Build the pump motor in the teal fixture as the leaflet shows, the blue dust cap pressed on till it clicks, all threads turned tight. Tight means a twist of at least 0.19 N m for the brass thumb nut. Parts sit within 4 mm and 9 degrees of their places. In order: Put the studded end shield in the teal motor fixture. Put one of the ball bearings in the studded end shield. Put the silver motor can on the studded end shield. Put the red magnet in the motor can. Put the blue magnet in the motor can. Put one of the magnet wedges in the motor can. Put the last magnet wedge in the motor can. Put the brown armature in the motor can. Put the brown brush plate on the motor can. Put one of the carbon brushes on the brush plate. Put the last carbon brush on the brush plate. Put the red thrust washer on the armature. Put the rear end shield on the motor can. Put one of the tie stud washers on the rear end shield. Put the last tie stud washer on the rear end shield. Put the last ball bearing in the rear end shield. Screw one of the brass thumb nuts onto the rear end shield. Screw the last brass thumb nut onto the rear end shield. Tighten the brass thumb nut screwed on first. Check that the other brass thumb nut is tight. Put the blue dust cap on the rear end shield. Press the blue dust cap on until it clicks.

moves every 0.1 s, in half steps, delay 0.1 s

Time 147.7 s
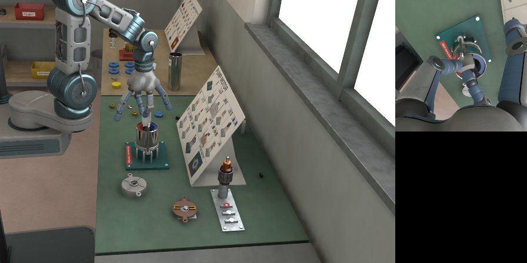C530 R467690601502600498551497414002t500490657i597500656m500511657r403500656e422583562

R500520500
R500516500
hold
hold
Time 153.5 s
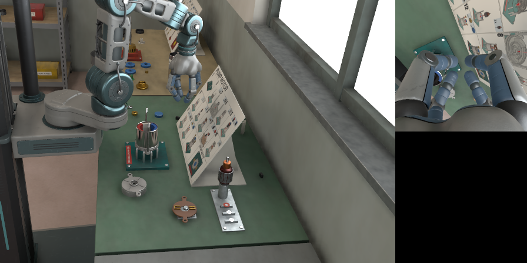C530 R500676611500600500552500415022t500480658i522500658m500521658r479500657e448583569

Rt500502499i498500499m500497499r502500499
Rt500507497i489500495m500487494r511500495
Rt500512494i482500490m500481489r518500490
Rt500516491i476500485m500476484r524500485
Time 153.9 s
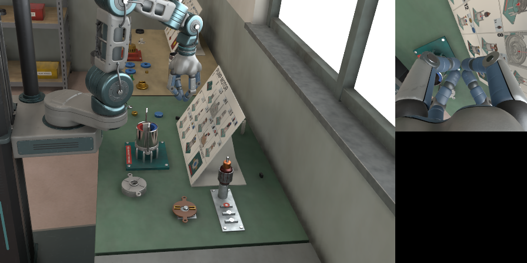C530 R500676611500600500552500415011t500485655i515500655m500514655r485500655e448583569

R505496504t500511494i483500489m500482489r517500489
R520480514500494500500t500492504i509500505m500509505r491500505
R541464526500490500500m500510505
R562456538500486500500i509500504
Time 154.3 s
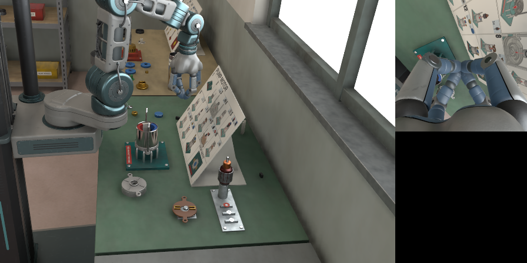C530 R502674612500600500553500416003t500489654i511500653m500510653r489500653e449583570

R575452548500482500500m500505502r495500502
R581448553500480500500
R581448553500482500500i500500501m500500501r499500500
R581450553500484500500i499500500m500499500
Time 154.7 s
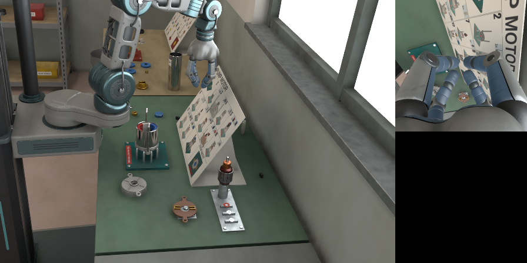C530 R517664622500600500563500423018t500482657i519500657m500519657r481500657e459585580

R581456553500484500500m500499500
R582470554500488497500
R582490551500490497500
R579512549500492500500
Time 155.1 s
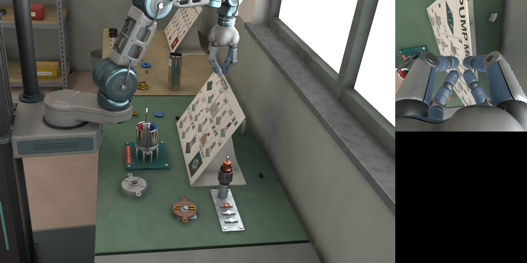C530 R534655633500600500571500430018t500482657i518500657m500518658r481500657e474592594

R573532547500492500500e574566552
R566554546501492498500e566574546
R557570544501492498500e551566544
R543584543501488498500e533544542
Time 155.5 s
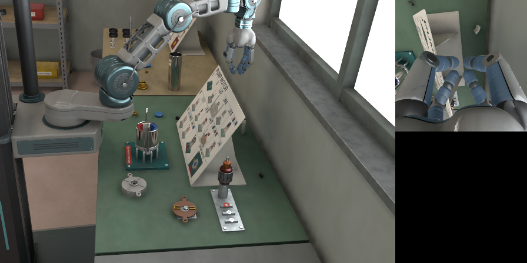C530 R550660642499600500576500435018t500482657i518500657m500518658r481500657e489605606

R527592540501486498500e519532534
R512600533501486498500
R503604528501488498500
R498608522501488498500
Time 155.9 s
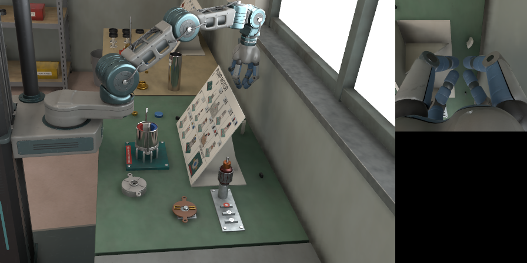C530 R556679651499600500581501442018t500482657i518500657m500518658r481500657e495614614

R496606515501490498500
R496592507
R497570503
R499536502
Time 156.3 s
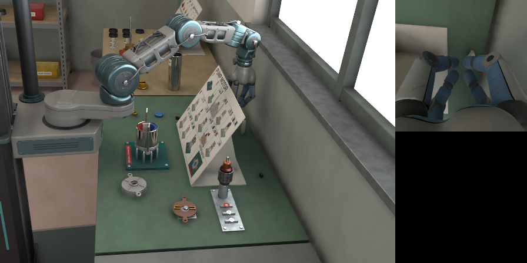C530 R556701654499600500585500447018t500482657i518500657m500518658r481500657e497620616

R500512500
hold
hold
Ri510500499
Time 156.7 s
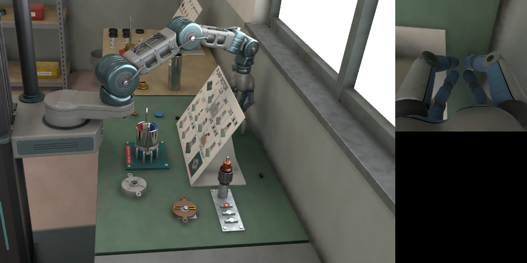C530 R556706654500600500585500447018t500482657i518500657m500518658r481500657e497622616

Ri509500499
Ri510500499
Ri513500501
Ri512500501
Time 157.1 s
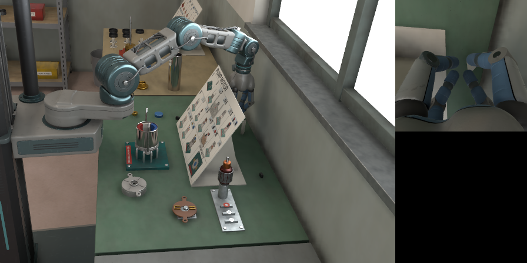C530 R556706654500600500585500447018t500482657i528500656m500518658r481500657e497621616

hold
hold
Ri502500500
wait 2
R510506488506504489500
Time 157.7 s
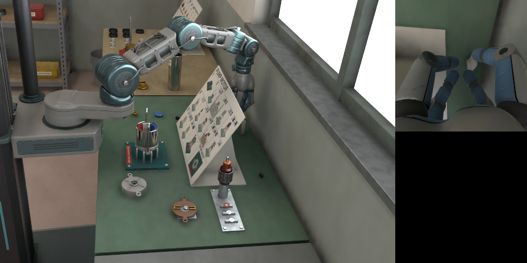C530 R556706654500600500585500447018t500482657i538500657m500518658r481500657e497621616

R520514475512508479500
R522516466516510474500
R521516471517510475500e485478446
R518522478510506485500
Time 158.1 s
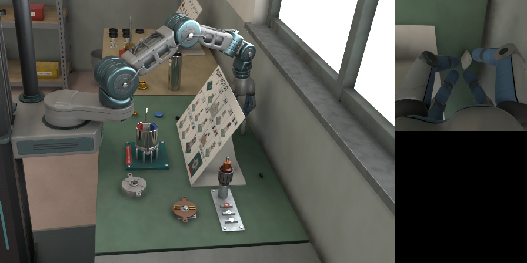C530 R559708650512599507582494443018t500482657i539500657m500518658r481500657e495617610

R513524484
R507518495501500498500
R503506500
hold
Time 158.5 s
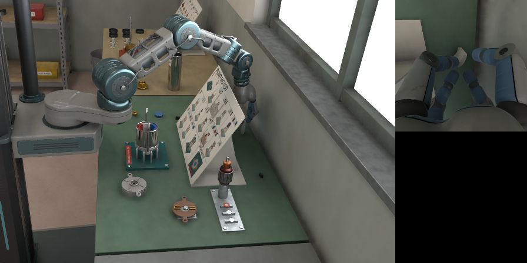C530 R562712647519598511580491441018t500482657i539500657m500518658r481500657e495617605

hold
R499512502
R498522499
R500526500
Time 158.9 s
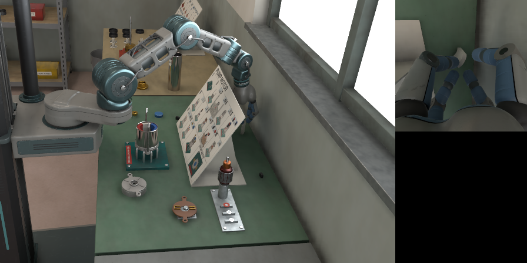C530 R562713647520597512580491441018t500482657i539500657m500518658r481500657e495617605

R502522501
R500514500
hold
hold
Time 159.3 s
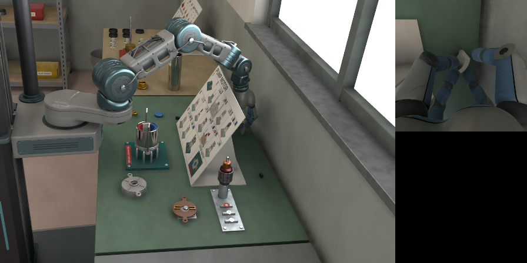C530 R562718647520597512580491440018t500482657i539500657m500518658r481500657e496620606

hold
Rt500509500m500490499
Rt500517496m500485494
Rm500484493
Rt500514494m500483490
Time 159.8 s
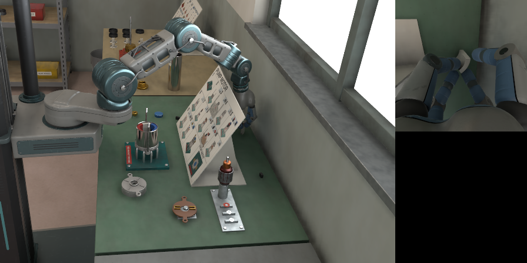C530 R562718647520597512580491440005t500489657i539500657m500512657r481500657e496620606

Rt500517490m500482489
hold
Rt500516491m500481489
hold
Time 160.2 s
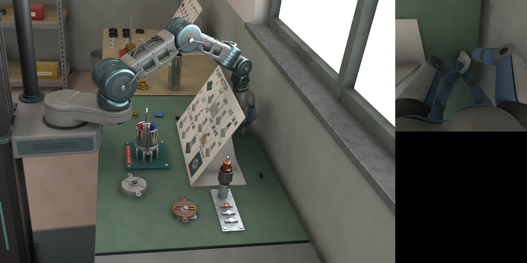C530 R562718647520597512580491440002t500492657i539500657m500513657r481500657e496620606

Rm500480488
hold
hold
R497484500
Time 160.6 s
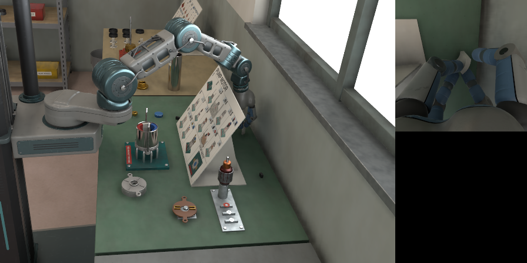C530 R562718647520597512580491440002t500492657i539500657m500513657r481500657e496620606

R494470501499500502500
R487466510496504507500
R481474523493506515500
R478478531490506518500
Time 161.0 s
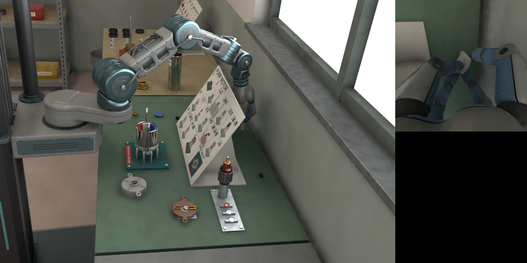C530 R560712648516598510579493439002t500492657i539500657m500513657r481500657e495617606

R476478529489506520500
R476476527490506518500
R479480526490506515500
R486488517492504509500
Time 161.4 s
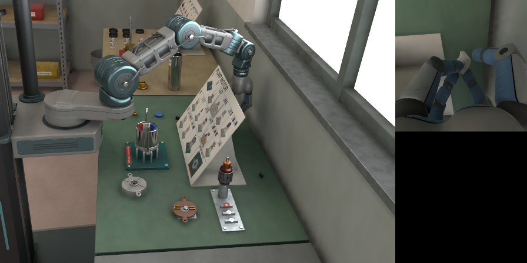C530 R555708654503600502577499436002t500492657i539500657m500513657r481500657e496619614

R495496506496502505500
hold
hold
R506474489500494500500
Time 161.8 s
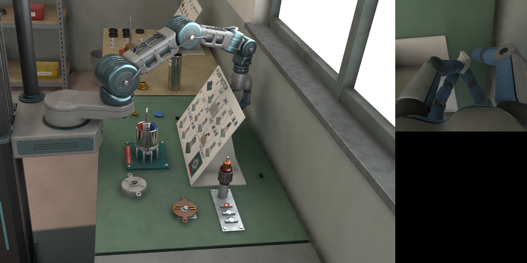C530 R554707656500600500576500435002t500492657i539500657m500513657r481500657e496621617

R513448475500486500500
R517424460500484500500
R517412454502484501500
R511404452500488500500
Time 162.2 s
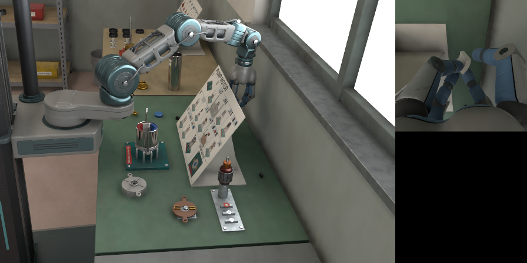C530 R556697651500600500581500441002t500492657i539500657m500513657r481500657e496617614

R505400453500492500500
R496400458
R489402460499502502500e483472470
R480404458499508502500
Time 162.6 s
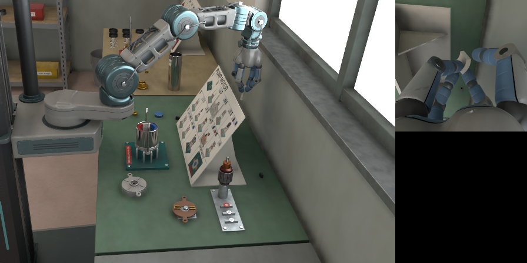C530 R557674640500600500584500447002t500492657i539500657m500513657r481500657e493609607

R473404457500514500500e479472462
R463410457500522500500e473468460
R457418455499526502500
R454436458499526502500
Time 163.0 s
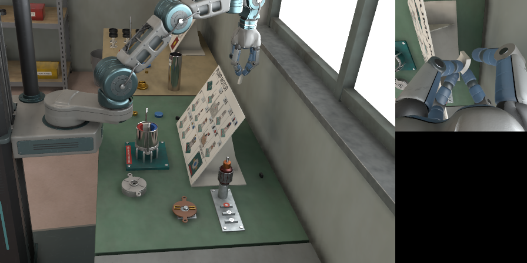C530 R550654631501600500577500437002t500492657i539500657m500513657r481500657e488602599

R455456463499526502500
R457476465500526503500
R458488466502526501500
R455498466500528500500
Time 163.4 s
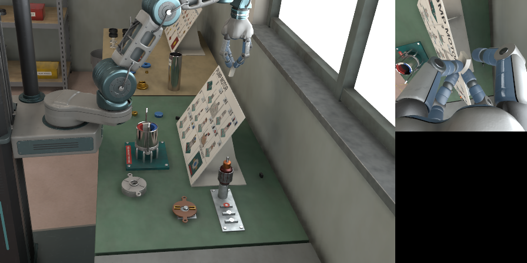C530 R541645623500600500564500423002t500492657i539500657m500513657r481500657e479595591

R451508462499530502500
R448518460499534502500
R445526460500536500500e444474452
R443532459500536500500
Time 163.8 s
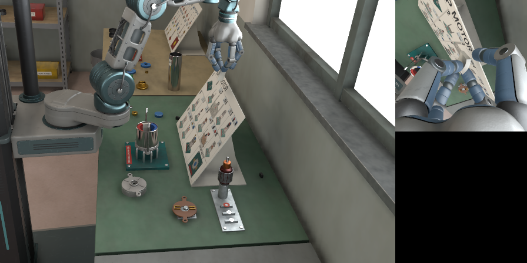C530 R530648615500600500544499410002t500492657i539500657m500513657r481500657e468589583

R443536462502536501500
R446540461502536501500
R448542460500536500500
R449546461499536502500
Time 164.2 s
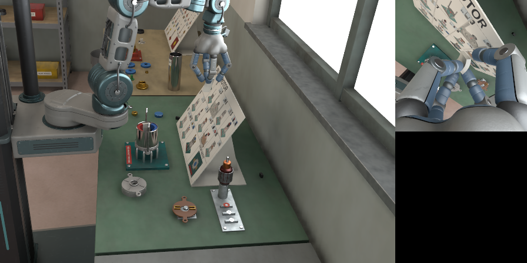C530 R520655607501600500522500402002t500492657i539500657m500513657r481500657e456585573

R451550462499536502500
R458552469502530501500
R469548478500522500500
R483530489
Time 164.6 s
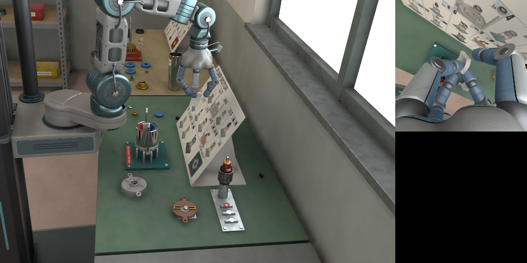C530 R509667599500600500494500400002t500492657i539500657m500513657r481500657e447583567

R495510496
R500500500502500501500
R500500500
R500500500500500500500
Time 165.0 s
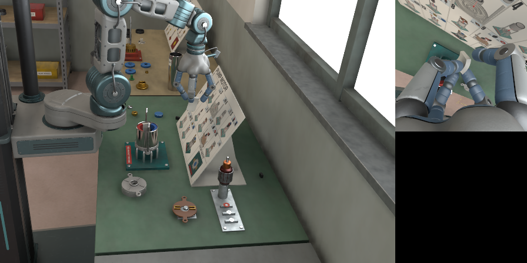C530 R507670598500600500491500400002t500492657i539500657m500513657r481500657e446583566

hold
hold
B499500500
B491500500
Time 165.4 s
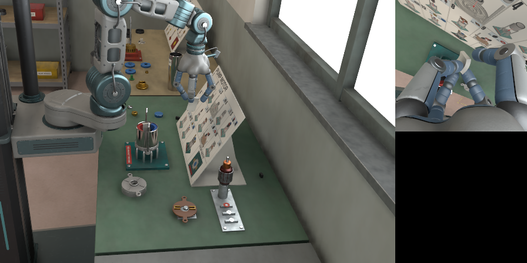C530 R507670598500600500491500400002t500492657i539500657m500513657r481500657e446583566

B477500500
B462500500
B452500500
B449500499
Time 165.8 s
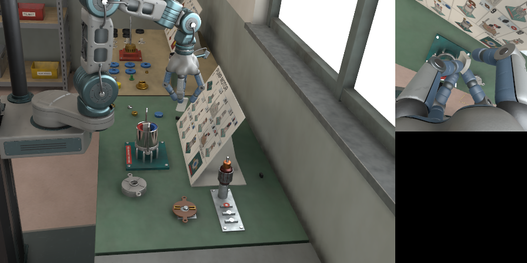C530 R495670595500600500491500400002t500492657i539500657m500513657r481500657e437583564

B451500499
B459500500
B472500500
R504502501 B488500500
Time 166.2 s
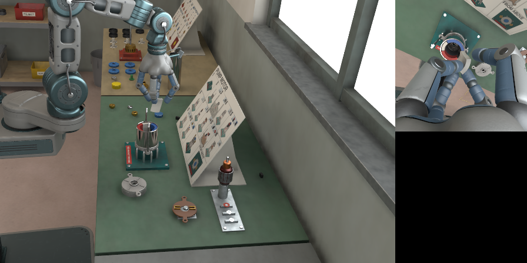C530 R475669590500600500491500400002t500492657i539500657m500513657r481500657e416583559

hold
hold
hold
hold
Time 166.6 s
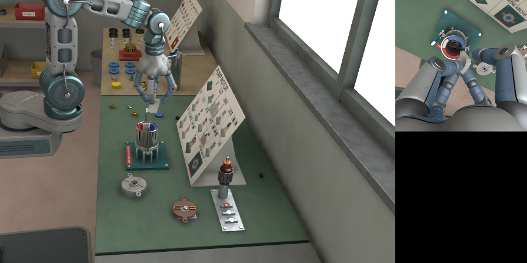C530 R475670590500600500491500400002t500492657i539500657m500513657r481500657e413583558

hold
R493520496500504500500
R485538493500508500500
R487538484500508500500
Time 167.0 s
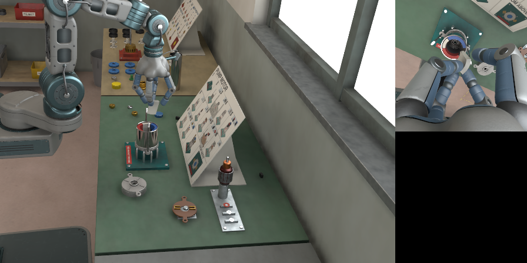C530 R474673590500600500490500401002t500492657i539500657m500513657r481500657e413583558

R492530478500506500500
R495528483
R498530493
R500520500
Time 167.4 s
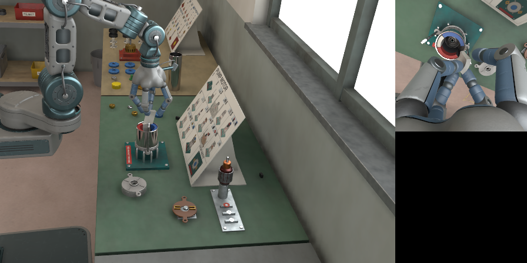C530 R472679586500600500486500401002t500492657i539500657m500513657r481500657e413583557

hold
hold
hold
R500500500
R497502500498500496500
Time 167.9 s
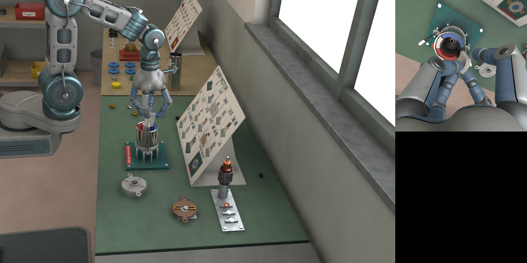C530 R472681586500600500486500401002t500492657i539500657m500513657r481500657e414583558

R492506501496498486500
R487508503496498479500
R487508503496496476500
R489510501496496476500
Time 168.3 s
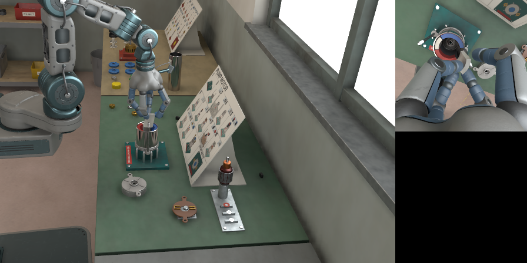C530 R471682587509600498487499401002t500492657i539500657m500513657r481500657e410583556

R487510503496498476500e479502475
R487510503496498476500e487502471
R487510500495496478500e492502475
R492512501497496482500e499500486
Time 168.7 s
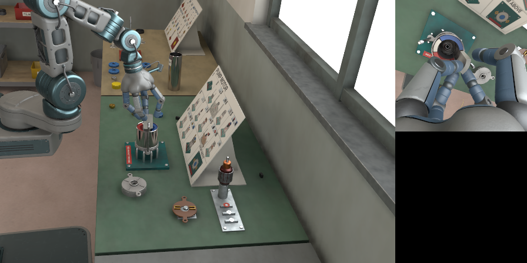C530 R469685587526596496489499401002t500492657i539500657m500513657r481500657e405583551

R496516502
R498518499
R500512500
R497504500500508500500
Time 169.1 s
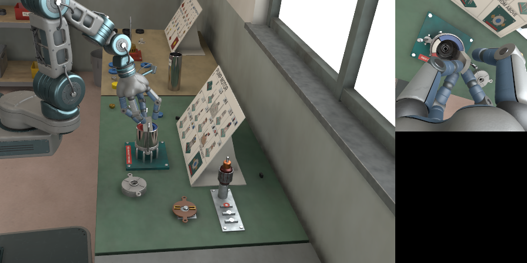C530 R468688587534594495490498400002t500492657i539500657m500513657r481500657e406583550

R496502502500522500500
R497502503499524504500
R503500503498514512500
R509500502497504516500e521502515
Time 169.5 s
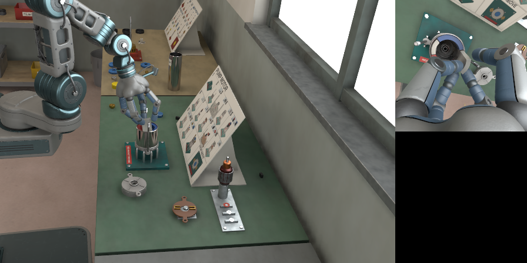C530 R467689587532594491479498402002t500492657i539500657m500514657r481500657e408583553

R510500500498500519500
R507502498500498516500
hold
R502500501
